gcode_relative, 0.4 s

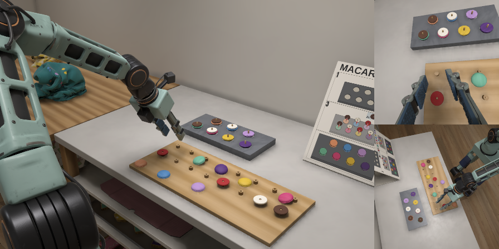R 639 166 883, 56 -4 -83, -8 -100 -1, 44. Camera -259 -383 1421, 78 43 -44, 47 -88 -3

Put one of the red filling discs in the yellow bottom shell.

G91 G1 X-29.1 Y14.8 Z-15.1 A0.2 B0.1 C1.8 S43.5
